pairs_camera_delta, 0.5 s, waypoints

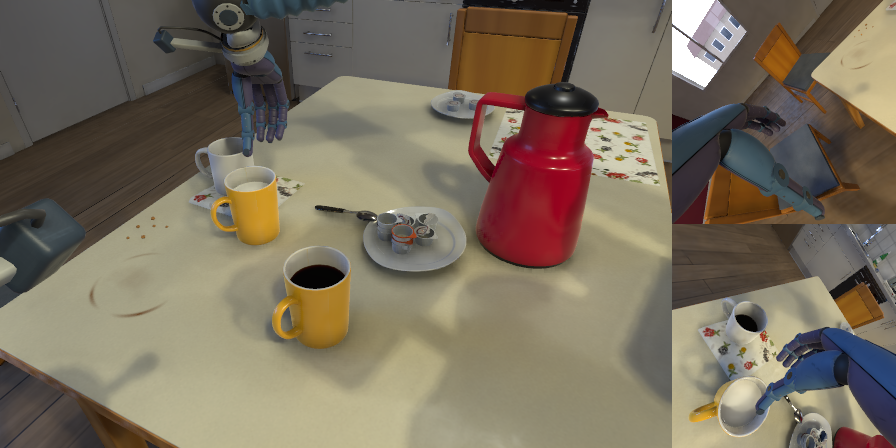R -130 -137 747, -1 90 44, 20 -43 88, 64, tips 15 2 143, 23 81 142, 6 81 142, -10 83 137. L -214 153 216, 3 81 58, 90 24 -37, 116, tips 15 27 139, 23 -111 142, 6 -111 142, -10 -112 137. Camera 480, -2 -81 -59

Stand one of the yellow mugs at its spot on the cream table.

R: position x=+8 y=-8 z=+46 grip=+1 thumb thumb_x=+0 thumb_y=-1 thumb_z=+0 index index_x=+0 index_y=+0 index_z=+0 ring ring_x=+0 ring_y=+0 ring_z=+0 | L: position x=+0 y=+0 z=+0
